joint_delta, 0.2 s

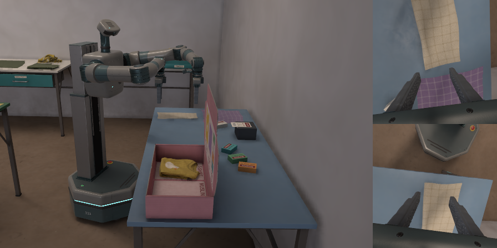R joints 97 22 -87 121 -81 86 -97, 451 -3 132, -3 10 -99, -29 95 11, 68. L joints 102 15 -100 75 -79 92 -104, 685 77 135, -4 11 -99, -30 95 11, 68. Torso joints 612. Base. Camera 1259 -2015 752, -27 90 -34, 95 30 3

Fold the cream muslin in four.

R510485501493508510504500 L504515507516503495502500 B500500500
